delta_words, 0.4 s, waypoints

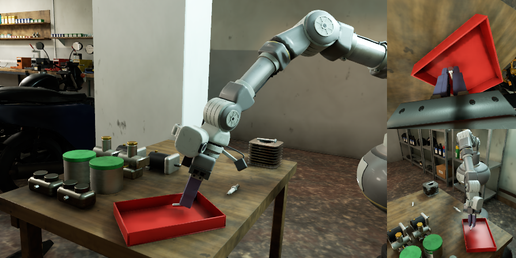R -4 323 719, -34 93 -13, -2 -14 -99, 13. Camera 356, 1 20 98, 100 -4 0

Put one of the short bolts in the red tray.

R down 11 tipaway 0 open 18
